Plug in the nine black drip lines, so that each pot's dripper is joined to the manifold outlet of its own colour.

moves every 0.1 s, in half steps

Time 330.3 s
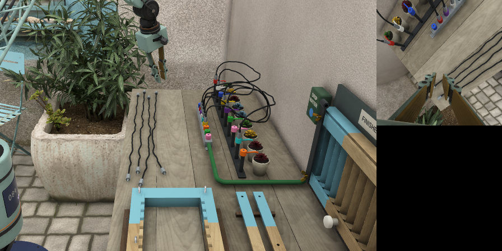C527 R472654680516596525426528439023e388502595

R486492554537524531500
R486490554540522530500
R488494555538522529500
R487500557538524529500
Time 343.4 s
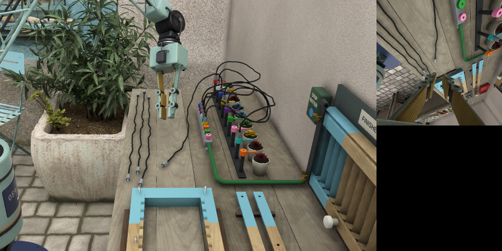C527 R486645553497578437587471460023e406502569

R502612428495498545500
R500610451496498537500
R501598471496498529500
R499574487497498518500
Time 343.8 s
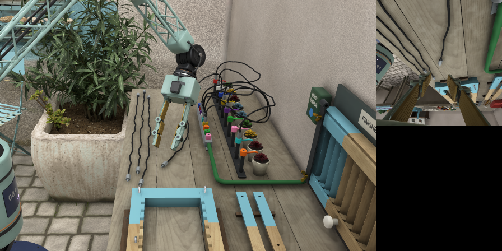C527 R486668541475572435592497461056e430521569

R499550494499498509500
R498522499
hold
R500500500
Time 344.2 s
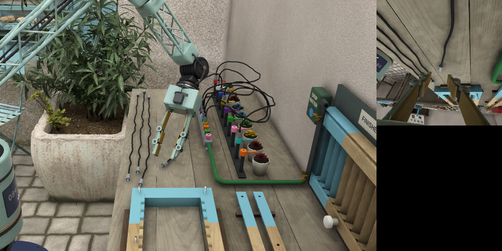C527 R486674540473570435592500462056e435527570

hold
hold
hold
R500500500500504500466
R500502503500510500500
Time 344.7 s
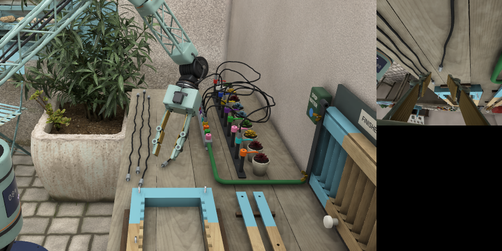C527 R486674541473571435592500461056e435526570

R503508502
R502514501
R502518501
R500518503
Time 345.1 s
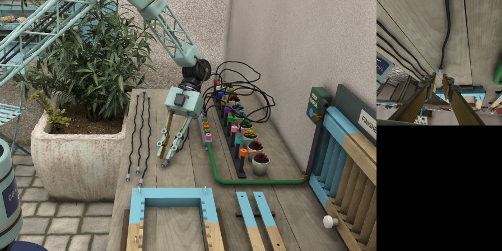C527 R486677541470571436591500458022e437529570

R500518503
R502516501
R500514500
R500512500
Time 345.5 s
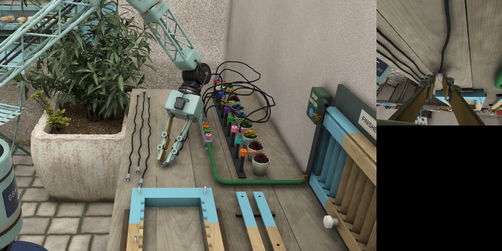C527 R486680541470571436591500458022e439531570

R500510500
R502510501
hold
R500502500
R500502500500500500490
R500502500500500500490
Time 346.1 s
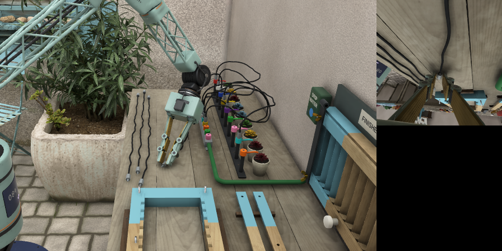C527 R486682541470571436591500458022e439532571

R500502500500500500490
hold
R500502500500500500485
hold
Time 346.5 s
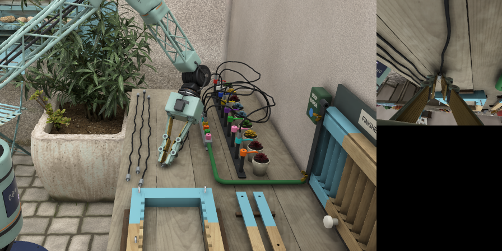C527 R486682541470571436591500458014e439532571

hold
hold
R503484500501502496500
R506466502501504491500
R517440507502508480500
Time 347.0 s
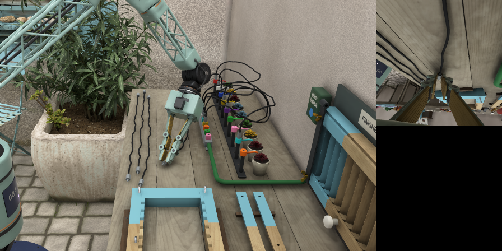C527 R487679541472572436590497457014e437530570

R530426514502512470500
R545408519501522457500
R560398525502528445500
R572394533504532439500
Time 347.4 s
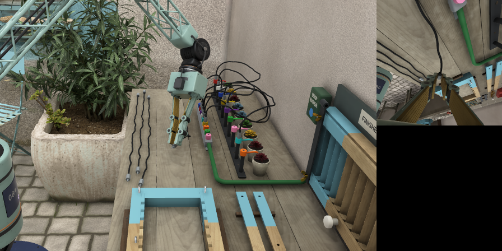C527 R496660545485579441578472444014e425516566

R578394538505532437500
R583398542506530436500
R585398543508530437500
R587400547511528439500
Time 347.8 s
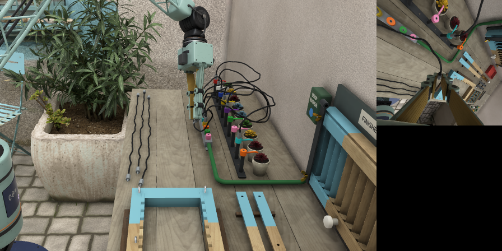C527 R513638554508583445543448427014e413506565

R588402549513526440500
R586404551513522443500
R586404555516522443500
R586408558519520445500
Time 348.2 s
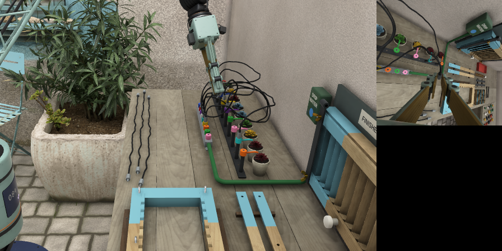C527 R531617564530581450505446416014e406501565

R586408563520518448500
R582408568521514449500
R579410575521512449500
R574414582522510452500
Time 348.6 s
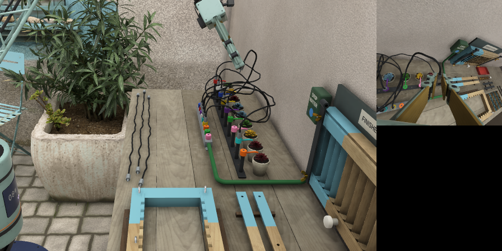C527 R549598578551574456477463410014e403500568

R565422588522506455500
R546440594519502462500
R520464593515498469500
R487500584511494478500
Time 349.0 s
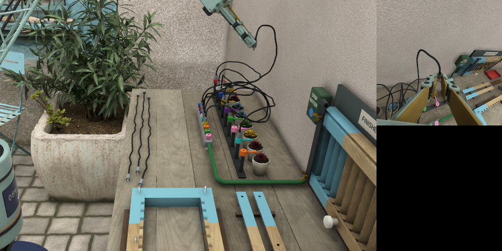C527 R558585597567565463465483408014e401501574

R457532572508492486500
R429564560505492493500
R410584552504492498500
R405594541502492501500
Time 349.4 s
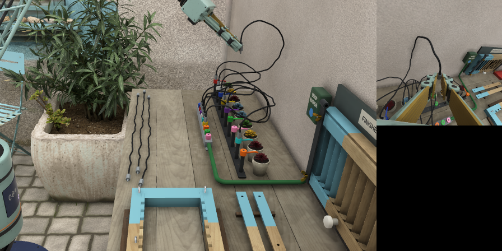C527 R546596610574559469469490405014e392497577

R401596536502492504500
R405600534503492507500
R408600530503490507500
R411602533503486510500
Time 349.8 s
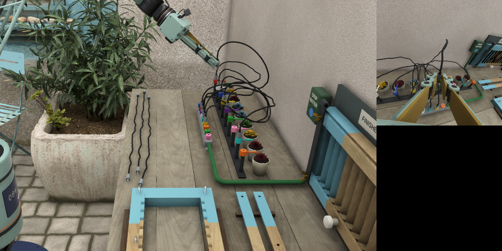C527 R525616618577559476476491403014e386495581

R413604537503484510500
R418604543502484511500
R425606550502482511500
R439608562502480511500
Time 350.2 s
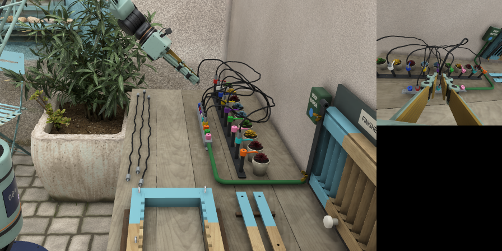C527 R508637627577562486489491401014e384497587

R453606574505478511500
R479602588506478509500
R508592596510478507500
R543572589509484504500
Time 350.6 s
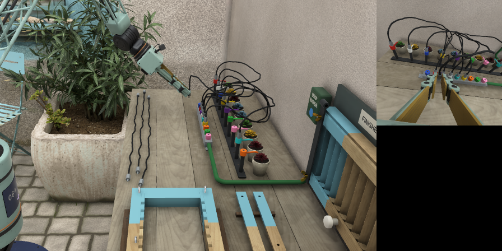C527 R502658645575566499504494400014e391506599

R566546566510492500500
R566524542508496499500
R555510519508498496500
R533500506
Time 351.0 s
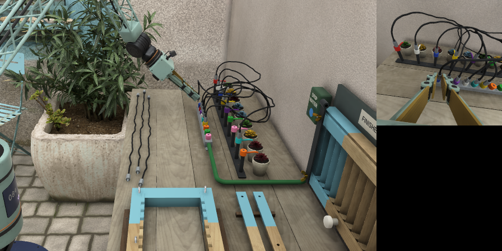C527 R514666655575566504506499400014e400514604

hold
hold
R503498500
hold
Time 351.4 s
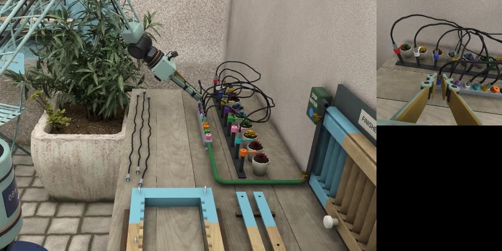C527 R515665655576565505507500400014e401515604

hold
R503504500
R504508501
R503510502
R502510501
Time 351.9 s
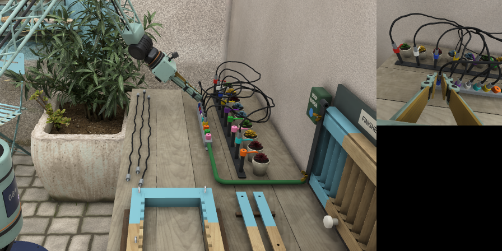C527 R516667655576565505507500400014e402516605

R500512500
R500516500
R500518500
R500520500
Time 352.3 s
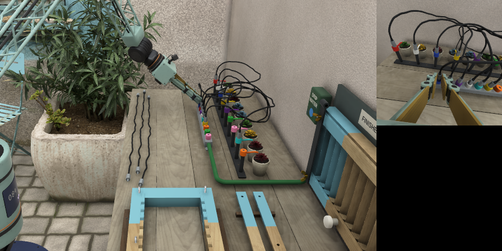C527 R516669655576565505507500400014e403517606

R500526500
R500528500
hold
R501524498
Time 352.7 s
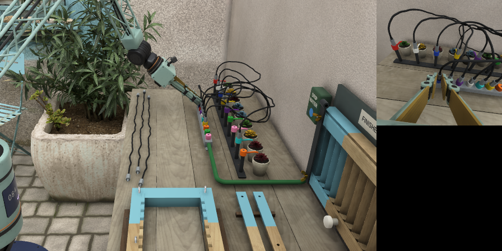C527 R516672655577563505507500400014e404519607

hold
hold
R500508500
R502500501
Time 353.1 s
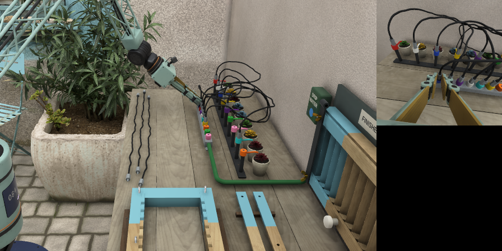C527 R516671655577564505507500400014e404519607

R502498501
hold
hold
R502498501499500502510
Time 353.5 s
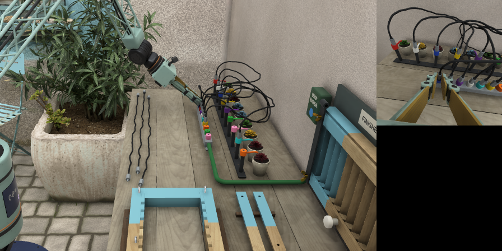C527 R516671655576565505507500400014e404518606

R502498501500500500509
hold
hold
hold
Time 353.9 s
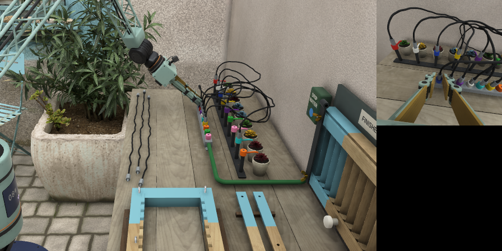C527 R516671655576565505507500400023e404518606

hold
hold
hold
R484490498
R465476497499498502500
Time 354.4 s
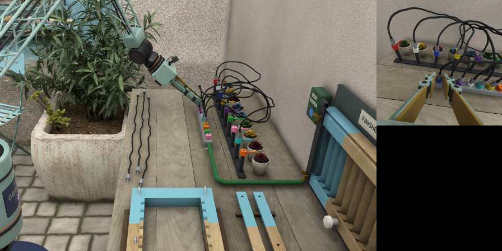C527 R515671655576565505507500400023e403517606

R439454496500496500500
R420438495498492499500
R405424492493488500500
R403422485486486500500
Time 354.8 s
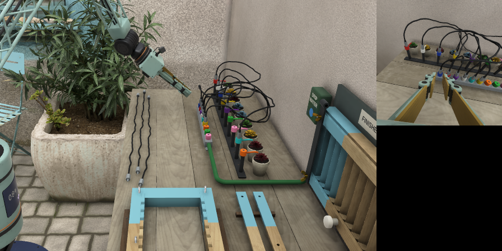C527 R500658654576564509513498401023e389506600

R413440463478486499500
R431464439471488499500
R450488404462488502500
R460502379452488505500
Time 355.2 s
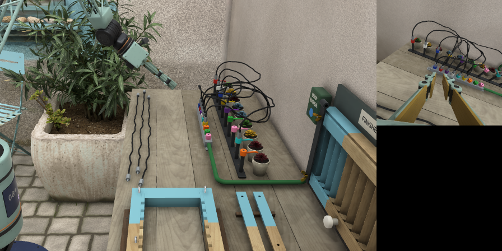C527 R484649642576565505524479405023e377495591

R472510363444488510500
R477516362438488512500
R481516360438488515500
R484514364439488518500
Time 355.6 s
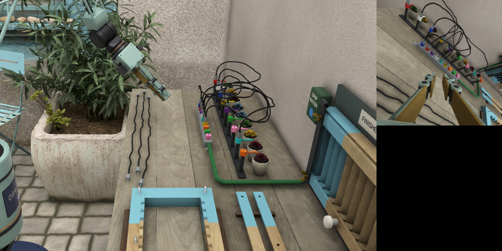C527 R478652614572568487537446424023e375492584

R486510370441490522500
R487510376442492523500
R488508379444492527500
R488504382449492530500
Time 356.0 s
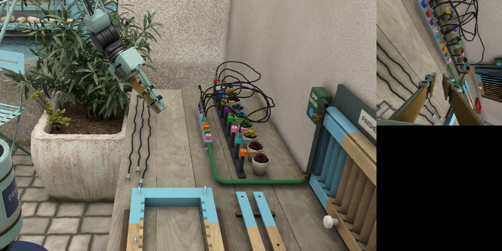C527 R475653588563570467554430454023e378491579

R490502378450492533500
R488496374455494537500
R487494373457496541500
R487490366463498542500
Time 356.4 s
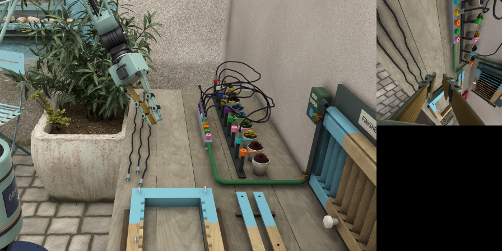C527 R472653562548571448574436480023e383491572

R487492366466498545500
R486496360472500546500
R484504359477504547533
R485526365483506549500
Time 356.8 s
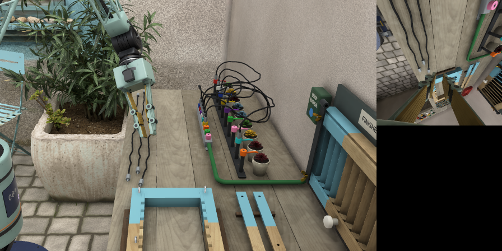C527 R469652533525573436592461491025e390491561

R488552379484506550500
R491576408488504545500
R493588444491502537500
R495578472493500527500
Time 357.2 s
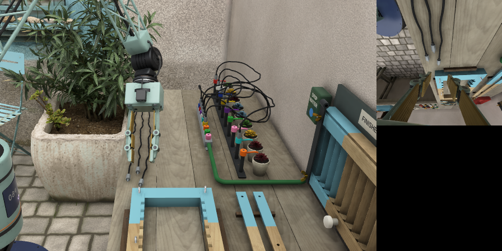C527 R467666514499573431599492491056e411502556

R500560490496500517500
R500532497497500508500
hold
hold
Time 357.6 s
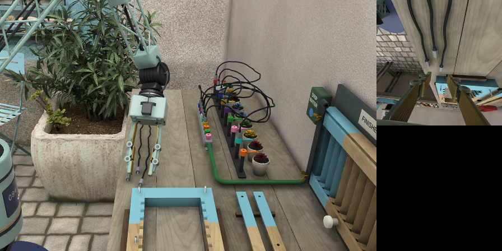C527 R467674512493570429600501490056e420510557

R500500500
hold
hold
hold
R500500500500498500466
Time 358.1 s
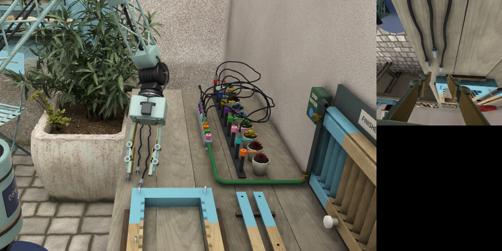C527 R467674512493571430600500491056e420510557

R502502501500496500500
R502508501
R502514501
R500518500
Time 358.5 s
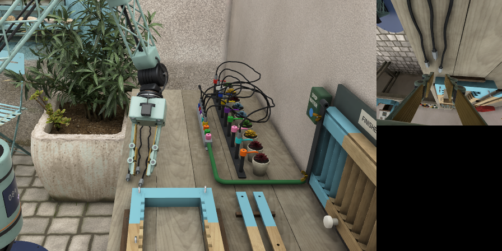C527 R467676512495571429600500492032e421510558

R500520500
R502520501
R502518501
R500514500
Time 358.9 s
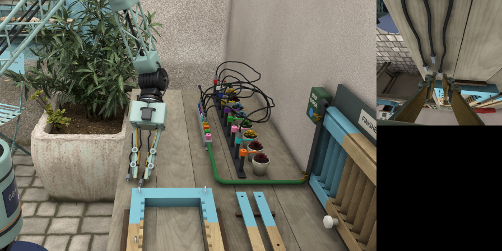C527 R467680513494570429600500492022e424513559

R500510500
R500510500
R500508500
R500506500
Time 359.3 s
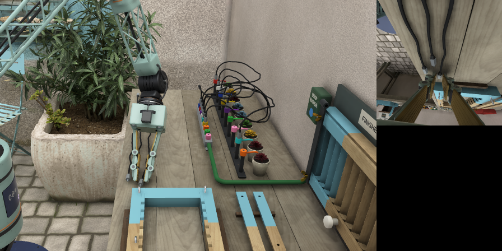C527 R467682513495570429600500492022e425515559

R500502500
R500502500500500500490
R500502500500500500490
R500502500500500500490
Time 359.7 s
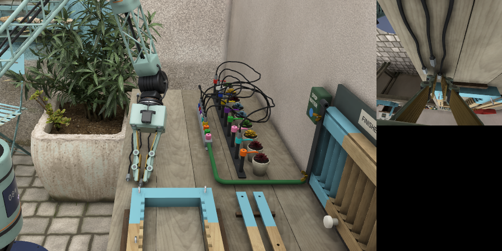C527 R467682513495570429600500492015e426515559

R500502500500500500492
R500502500500500500493
R500502500500500500493
hold
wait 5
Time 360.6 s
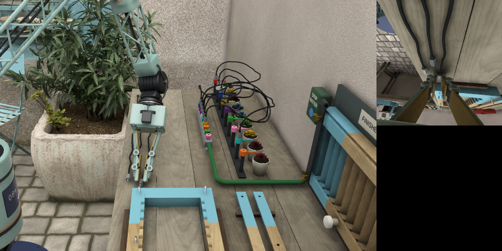C527 R467682513495570429600500492014e426515559

R501484498502500497500
R504464501504502491500
R510442502512512479500
R520432507520522465500
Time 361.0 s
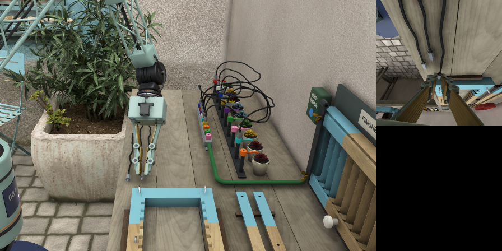C527 R469674513499574433599490487014e419508556

R531424507528532456500
R544422511535538451500
R556426510539544452500
R564432511541548456500
